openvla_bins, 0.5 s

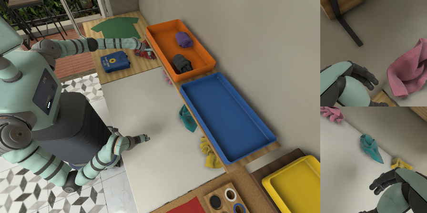R -108 185 809, -7 36 93, 94 -28 18, 44, tips 12 11 105, 18 68 106, 3 68 106. L -33 -390 1181, 43 56 71, -90 36 26, 35, tips 12 -16 104, 18 -63 105, 3 -63 105. Base. Camera 1696, 1 -51 -86

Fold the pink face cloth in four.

128 128 128 128 128 128 140 128 128 128 128 128 128 128 128 128 162 137 140 91 86 80 127 128 129 128 128 127 128 128 126 128 128 128 128
